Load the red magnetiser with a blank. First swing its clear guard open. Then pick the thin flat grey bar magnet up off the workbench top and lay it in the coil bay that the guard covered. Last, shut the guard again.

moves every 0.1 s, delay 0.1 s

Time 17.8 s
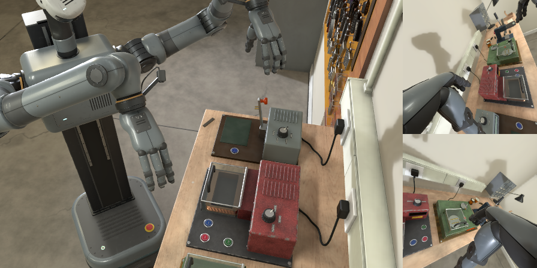C545 R474662388500600500547500412096t517487622i529606624m506607625r482607621e377643403 L540651476500600499453501588096t517513622i529394623m506393625r482393621e505666557

hold
Lm500502500
Lm500519499r501511501
Lm500544486r504542495
Li500501500m500554464r505562468
Lm500540458r503550450
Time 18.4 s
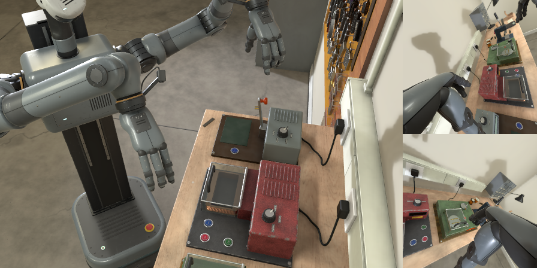C545 R474662388500600500547500412096t517487622i529606624m506607625r482607621e377643403 L540651476500600499453501588085t517513622i529394624m506429616r485424619e505666557

Lm500517470r501522458
hold
Lm500501494r500501493
Lm500500496r500499495
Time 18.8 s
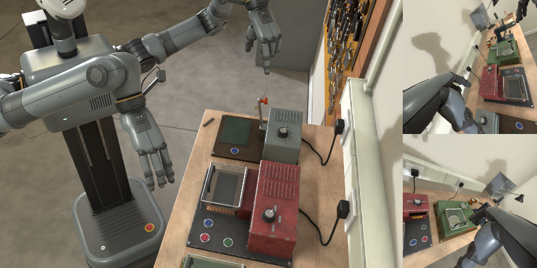C545 R474662388500600500547500412096t517487622i529606624m506607625r482607621e377643403 L540651476500600499453501588071t517513622i529395624m506456578r487461570e505666557

hold
hold
Re499498499 Le500499502
Re499496498 Le499498503
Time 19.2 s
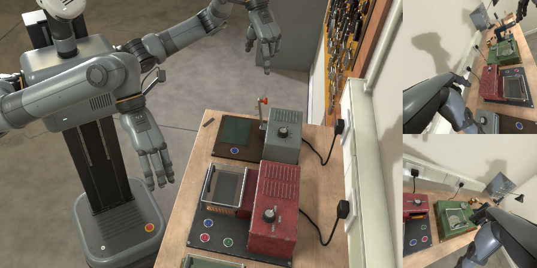C545 R474662388500600500547500412096t517487622i529606624m506607625r482607621e377643403 L540651476500600499453501588071t517513622i529395624m506456575r487460567e505666557

Re498496497 Le499497504
R499501500e498495497 L499501500e499497504
Re498494497 Le499497504
R500501500e498493497 Le498496505
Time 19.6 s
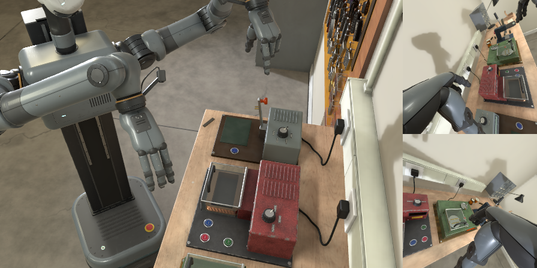C545 R474662388500600500547500412096t517487622i529606624m506607625r482607621e376641402 L540651476500600499453501588071t517513622i529395624m506456575r487460567e505665559

Re498492496 Le498495506
Re498491496 Le498494506
Re497491496 Le497493506
Re497490496 L500501501e497493507
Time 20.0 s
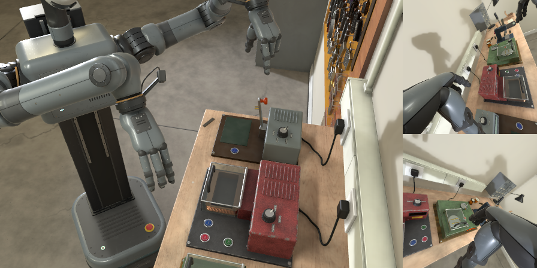C545 R474662388500600500547500412096t517487622i529606624m506607625r482607621e375636400 L540651476500600499453501588071t517513622i529395624m506456575r487460567e504661562

Re497489496 Le496492507
Re498489496 Le496491507
Re498488496 Le496491507
Re498488496 Le495490507
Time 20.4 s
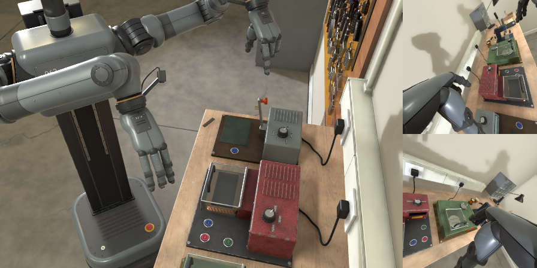C545 R474662388500600500547500412096t517487622i529606624m506607625r482607621e374633398 L540651476500600499453501588071t517513622i529395624m506456575r487460567e502659564

Re498488497 Le495489507
Re498489497 Le495490506
Re499489497 Le495490506
R500500500e499488497 Le495489506
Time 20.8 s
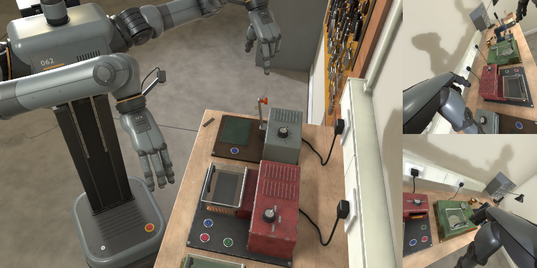C545 R474662388500600500547500412096t517487622i529606624m506607625r482607621e373626397 L540651476500600499453501588071t517513622i529395624m506456575r487460567e500653567

Re499488497 L499500500e494488506
Re499487498 Le494487506
Re499489498 Le494489506
Re500489498 Le495488505
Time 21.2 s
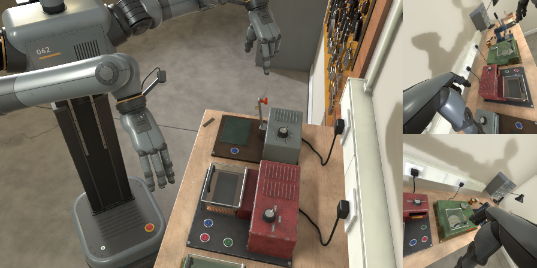C545 R474662388500600500547500412096t517487622i529606624m506607625r482607621e373621395 L540651476500600499453501588071t517513622i529395624m506456575r487460567e497648570

Re500489498 L500499500e494488505
Re500488498 Le494486505
Re500487498 Le493485506
Re500487499 Le493484506
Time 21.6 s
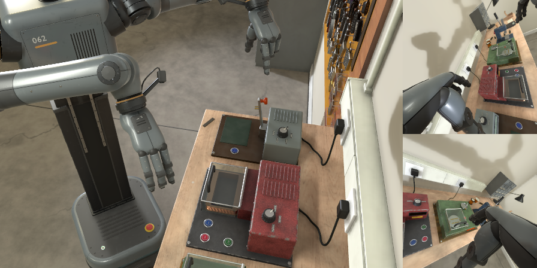C545 R474662388500600500548500412096t517487622i529606624m506607625r482607621e373615395 L540651476500600499453501588071t517513622i529395624m506456575r487460567e495641572

R500500500e500489499 Le494486505
Re501490499 Le495488504
Re500492499 L500499500e496490503
Re500493500 Le497491503
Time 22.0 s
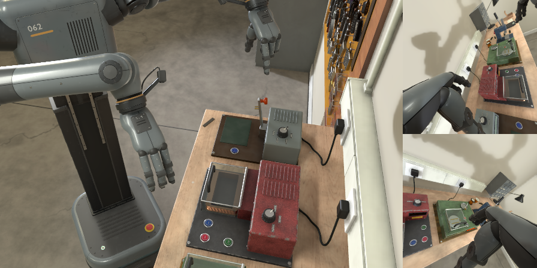C545 R474662388500600500547500412096t517487622i529606624m506607625r482607621e373611394 L540651476500600499453501588071t517513622i529395624m506456575r487460567e492636574

Re500494500 Le497492502
R500498500
Re500496500 Le498494502
hold
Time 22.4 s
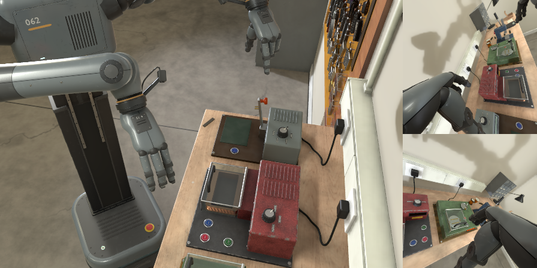C545 R474662388500600500548500412096t517487622i529606623m506607625r482607621e373609394 L540651476500600499453501588071t517513622i529395624m506456575r487460567e492633574

L500498500
hold
L500499500
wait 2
Le500506498
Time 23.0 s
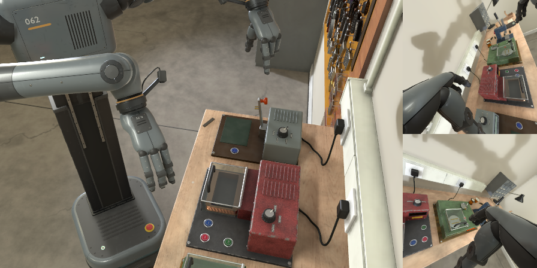C545 R474662388500600500548500412096t517487622i529606623m506607625r482607621e373609394 L540651476500600500453501588071t517513622i529395624m506456575r487460567e491632575

Le501518493
L500499500e502530487
Le502534484
Le502533481
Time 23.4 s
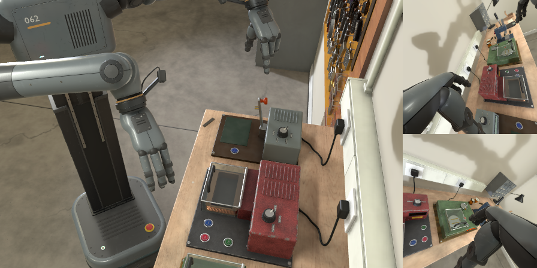C545 R474662388500600500548500412096t517487622i529606623m506607625r482607621e373608394 L540651477500600499453501588071t517513622i529395624m506456575r487460567e492640572

L500500500500500500500e501532478
Le501532476
L500499500e501530474
Le500528472
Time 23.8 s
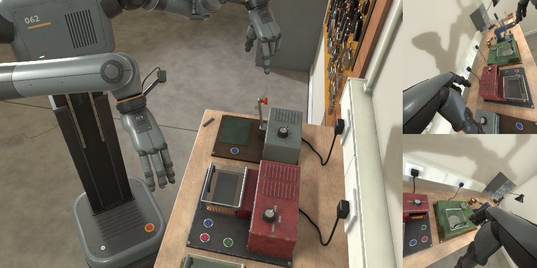C545 R474662388500600500548500412096t517487622i529606623m506607625r482607621e373609394 L540651476500600499453501588071t517513622i529395624m506456575r487460567e493658559

L500500499500499500500t500497501i499508502e499524473
R499500499 L499505496500498500500t500492502i499514502e498515483
L498510491501495500500t500488502i499515501e498506494
R499500498 L497518483502491500500t500489501i499511500
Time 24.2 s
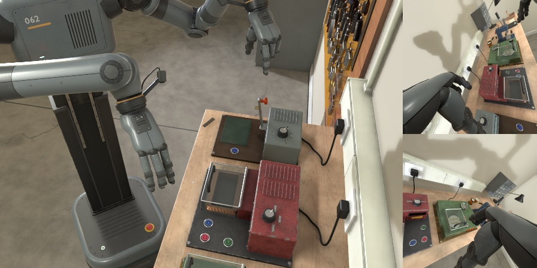C545 R474662388500600500547500412096t517487622i529606623m506607625r482607621e373608394 L540653474500600500449500586056t517505624i528409625m506456575r487460567e492665551

R499500497 L495526475501488500500t500489500i499510500
R500500496 L494532470501486500500t500491500i499511500
R500501495 L493536467502484500500t500490500i499510500
R499501495 L491537466501483500500t500490500i499511500
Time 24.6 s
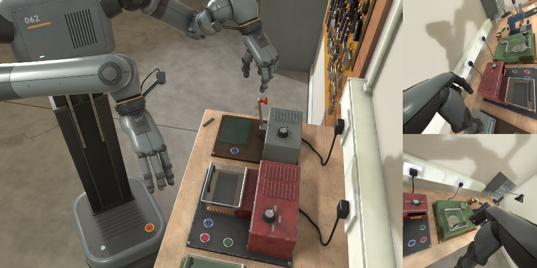C545 R474662386500600500548500412096t517487622i529606623m506607625r482607621e372609394 L537667462499600503432497574037t517492624i526422625m506456575r487460567e492666549

R499501494 L487536468499484499500t500492500i500506500
R499500493499501500500 L480535471498484498500t500492500i500504500
R498500493 L474532473497485497500t500492500
R498500493 L470531475496486495500t500498499i499507498m500500499
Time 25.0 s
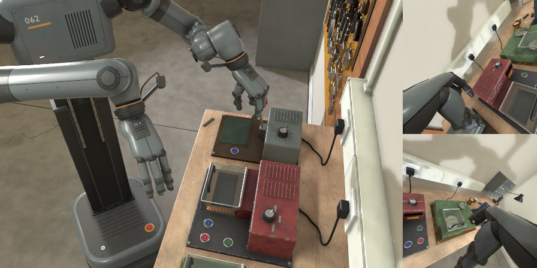C545 R473663383500600499547500412096t517487622i529606623m506607625r482607621e372609394 L529683448501600501416501555023t517482624i526429625m506456575r487460567e491671543

R498501494 L467530476496487494500t501485497i499518495m500500497r500500498
R499501495 L466530477496487494500t500498500i500501500m500501500r500501500
R499501495 L466531477496487494500i501493502m500500501r500500501
R499500496 L468532478497487494500r500500501
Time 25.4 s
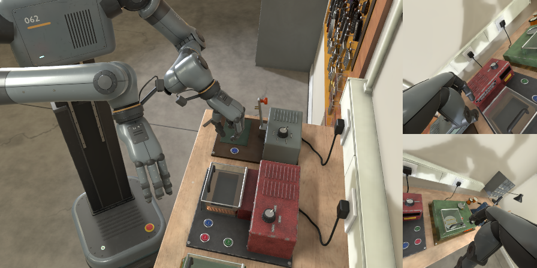C545 R473663381500600499547500412096t517487622i529606623m506607625r482607621e371609394 L515696437511599496408512537014t517476623i525434624m506457574r487460566e485678535

R500500497 L470534479497488495500
R500500498500500499500 L476538481498490495500
R500500499 L484542485499493496500i500499500e488509485
L493540490499496498500e493504492
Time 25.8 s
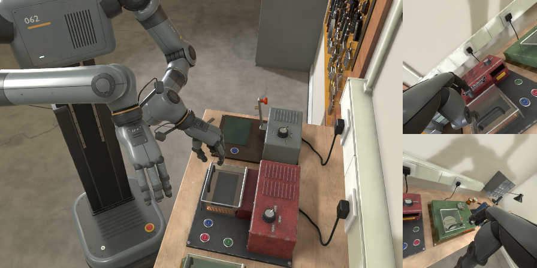C545 R473663380500600499547499412096t517487622i529606623m506607625r482607621e371609393 L505710429519598496405519523018t517478624i526430625m506456575r487460567e479684527

L501534495499498499500e495502498
L503524498e497501500
L503515500e499501501
L501507501e500500501
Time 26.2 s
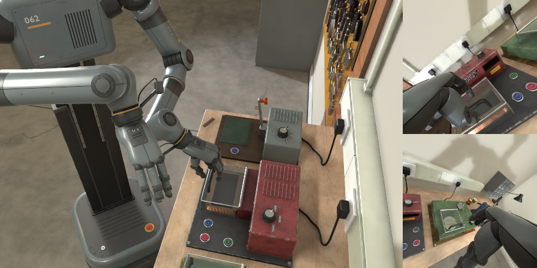C545 R473663380500600499547499412096t517487622i529606623m506607625r482607621e371609393 L506724427521598495404521520019t517478624i526429625m506456575r487460567e476685525

hold
L500500500
hold
Lt500495500i500504500
L500500500t500494500i500506500
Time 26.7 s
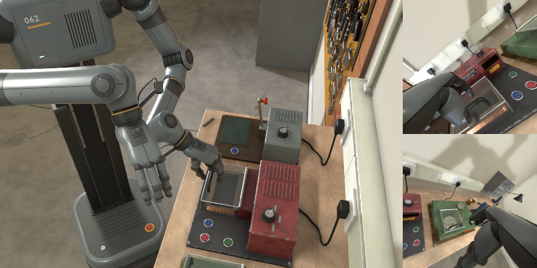C545 R473663380501600499547499412096t517487622i529606623m506607625r482607621e371609393 L506725427521598495404521520019t517478624i526429625m506456575r487460567e476685525

L500501500t500494500i500506500
L499502499t500495500i500506500
L499502499t500495500i500506500
Lt500495500i500506500
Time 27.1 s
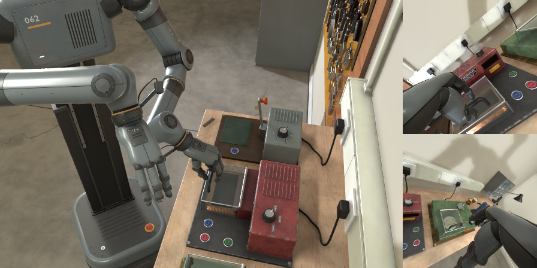C545 R473663380500600499547499412096t517487622i529606623m506607625r482607621e371609393 L506725427520598495404521520009t517472624i525436625m506456575r487460567e476685525

L500501500t500495500i500506500
L500502500t500495500i500506500
L500502499t500495500i500507500
Li500506499
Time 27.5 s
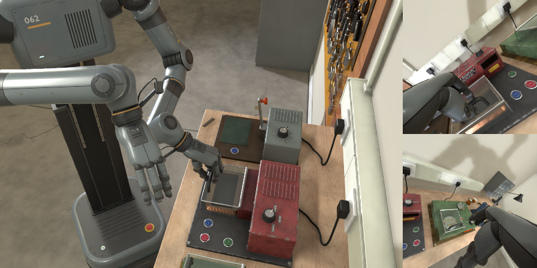C545 R473663380501600499547499412096t517487622i529606623m506607625r482607621e371609393 L505726427520598495404521520000t517465624i524444626m506456575r487460567e476685525

L500500500501500501500t500496498i500505497m500500499r500500499
L500498500501501503500t501493498i500506497m500500497r500500497
L502495499501501505500t501494498
L504490499502500508500m500500497r500500497
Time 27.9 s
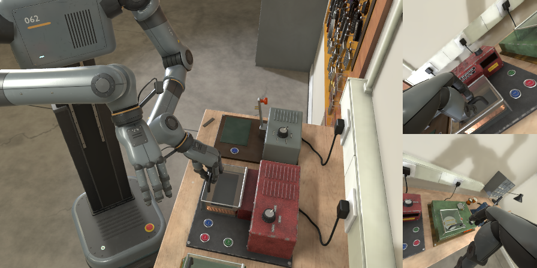C545 R473663380500600499547499412096t517487622i529606623m506607625r482607621e371609393 L505726427518598496404519521000t517463624i524446625m506456574r487460565e476685525

L506487499503500512500m500500497r500500497
L509485498504500516500m500500497r500500497
L511484497504500517500m500500497r500500497
L514483497504500517500
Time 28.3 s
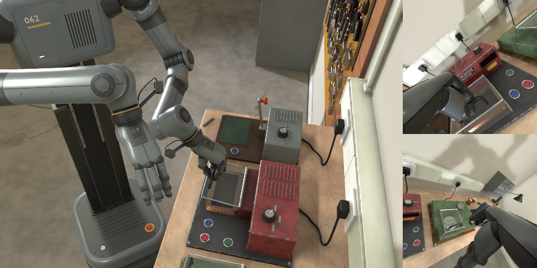C545 R473663380501600499547499412096t517487622i529606623m506607625r482607621e371609393 L508722426500600500402500521000t517463624i524447625m506456570r487460561e477685522

L517482496504500517500t500495498m500500497r500499499
L522480494503500514500
L528479493502500510500
L532483492502500506500
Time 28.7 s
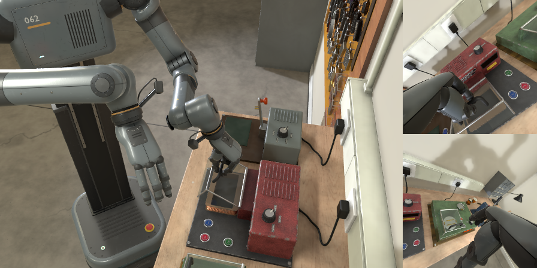C545 R473663380501600499547499412096t517487622i529606623m506607625r482607621e371609393 L514714425476597505405475520000t517463623i524447625m506456566r487459560e481683514

L532488492e518487485
L533492492e517487488
L532497492499500500500e513488489
L529500493
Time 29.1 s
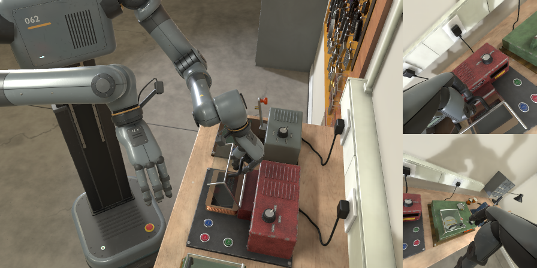C545 R473663380500600499547499412096t517487622i529606623m506607625r482607621e371609393 L528708422470595507407469520000t516462623i524447625m506456566r487459560e489677507

L524502494
L516502496r500499499
L509501498
L504499499t501497499
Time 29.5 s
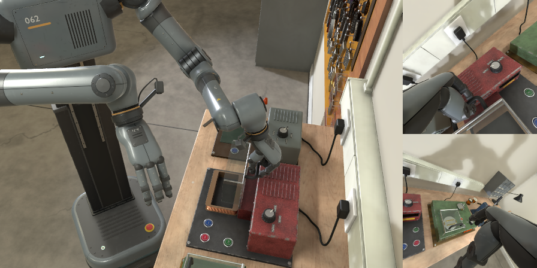C545 R473663380500600499547499412096t517487622i529606623m506607625r482607621e371609393 L539710419469595507407469520000t516462623i524447625m506456566r487459559e492673503

hold
hold
L501498500500500500500t501497500i500503499
Lt500499500i500501500
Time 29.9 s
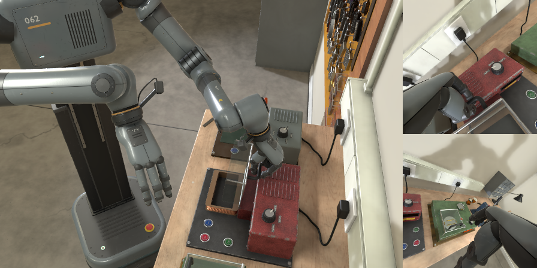C545 R473663380500600499547499412096t517487622i529606623m506607625r482607621e371609393 L540710419470595506407469520000t516463623i524447625m506456566r487458559e492673502

L501496499t500500499i500499500
L502495499t500501500i500499500
L505491499t500501499i500499499
L507487499t500501499i500498499
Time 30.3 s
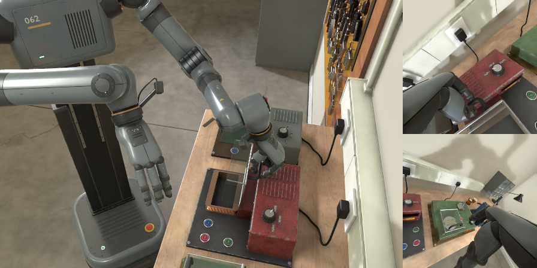C545 R473663380500600499547499412096t517487622i529606623m506607625r482607621e371609393 L540709419470595506407469520000t516466623i524444625m506456566r487458559e493673502

L509482498t501504499i501493499m500500502r500501502
L509480499501501500500t500511500i501487500m500500505r500501504
L509476505501504499500t500516501i501483501m500500506r500501505
L507476513501507498500t500518501i501483501m500500506r500501505
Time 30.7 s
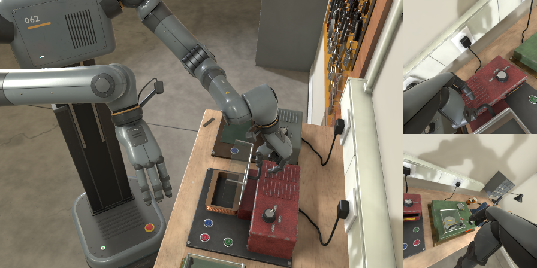C545 R473663380500600499547499412096t517487622i529606623m506607625r482607621e371609393 L544700418470595507407469521012t516474623i525434624m506456569r487459562e495669499

L501486523501512498500t500516500i501485500
L496497533502516497500t501509500r500500502
L494503537502518496500m500500501
L494505536501518496500t500501500r500500501
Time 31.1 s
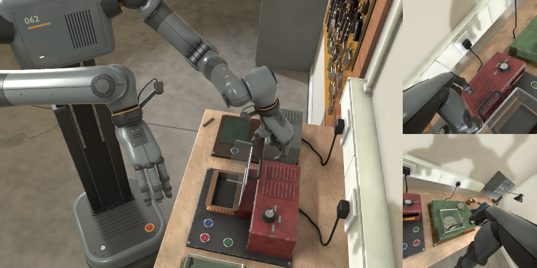C545 R473663380501600500547499412096t517487622i529606623m506607625r482607621e371609393 L544696432478596516413474542038t517491623i527417625m506456574r487460566e497671514

L494505535501518496500
L494505535501518496500e496499545
L494506536501518495500
L493506537501518495500
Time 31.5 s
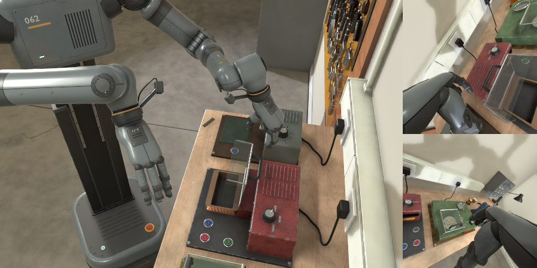C545 R473663380500600500547499412096t517487622i529606623m506607625r482607621e371609393 L542698446489597521424478562039t517492623i527416625m506456574r487460566e495671528

L492506536500517496500
L491508535500517496500
L489510534499518496500
L487512532499518496500
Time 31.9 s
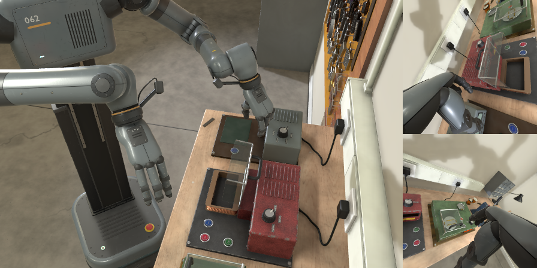C545 R473663380500600499547499412096t517487622i529606623m506607625r482607621e371609393 L539701462502598522442483580039t517492623i527416625m506456574r487460566e489670548

L484513531499518496500
L482515531499518496500
L481517530498517497500
L480518529497517497500
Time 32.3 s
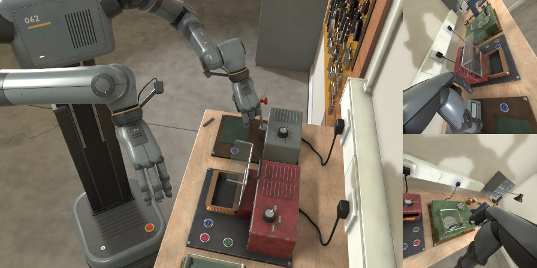C545 R473663380500600500547499412096t517487622i529606623m506607625r482607621e371609393 L532708475514597518466488593039t517492623i527416625m506456574r487460566e477665566

L480518529497518497500
L480518529498518497500
L479519529497518497500
L479519529497518497500
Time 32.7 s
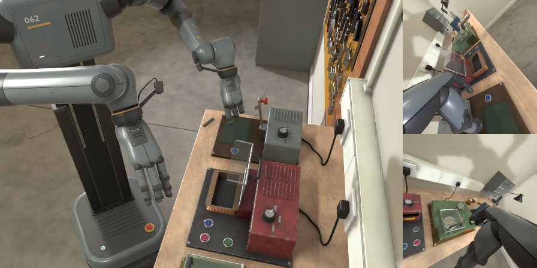C545 R473663380500600499547499412096t517487622i529606623m506607625r482607621e371609393 L523716488523597509492493599039t517492623i527416625m506456574r487460566e464657580

L480519530497518497500
L479519530496518498500e488470517
L480519530496518498500e483481512
L481519530496518498500e478493507
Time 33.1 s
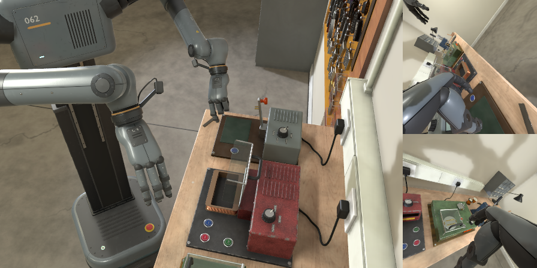C545 R473663380500600499547499412096t517487622i529606623m506607625r482607621e371609393 L513725502528596494522499598039t517492623i527416625m506456574r487460566e455642590

L480520530496518499500e475504502
L481522529496518499500e474513498
L485525523496517499500e480519494
L490527516497514499500
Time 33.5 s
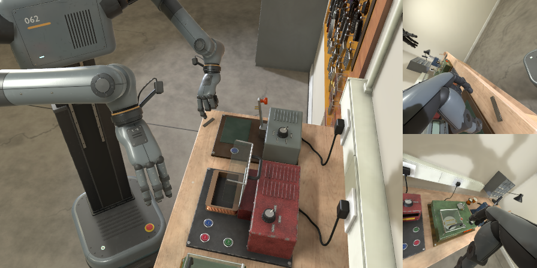C545 R473663380501600499547499412096t517487622i529606623m506607625r482607621e371609393 L505733513528594483544504590039t517492623i527416625m506456574r487460566e446644590

L496524508498508500500
L500518502500504500500
L501509500
hold
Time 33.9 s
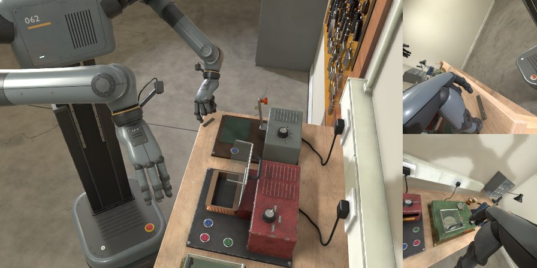C545 R473663380500600499547499412096t517487622i529606623m506607625r482607621e371609393 L503743516526594477554505584039t517492623i527416625m506456574r487460566e445650588

hold
hold
L500500500
L500502500
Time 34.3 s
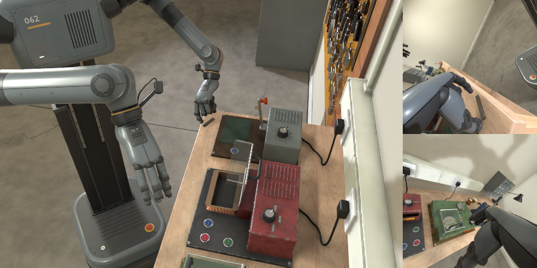C545 R473663380501600499547499412096t517487622i529606623m506607625r482607621e371609393 L503743516526594478554505584039t517492623i527416625m506456574r487460566e445650587

L500505500
L499506499499500501500
L498505499
L498505500
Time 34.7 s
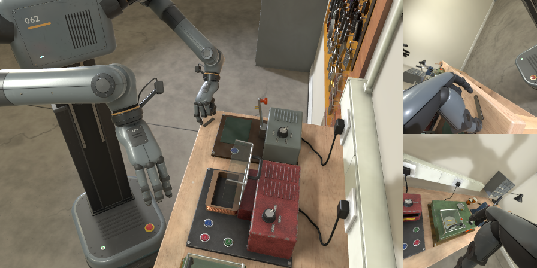C545 R473663380500600499547499412096t517487622i529606623m506607625r482607621e371609393 L503745516525594477554506584039t517492623i527416625m506456574r487460566e445652587

L500505499
L501504499
L501504499
L501504499
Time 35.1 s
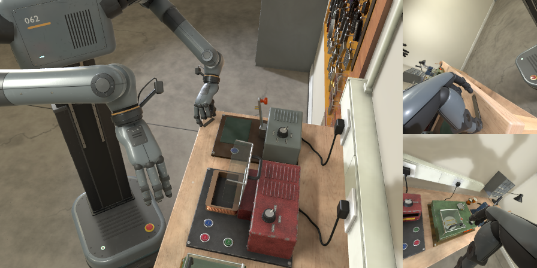C545 R473663380501600499547499412096t517487622i529606623m506607625r482607621e371609393 L503747515525594477554506584039t517492623i527416625m506456574r487460566e445653586

L501504499
L500500500
hold
hold
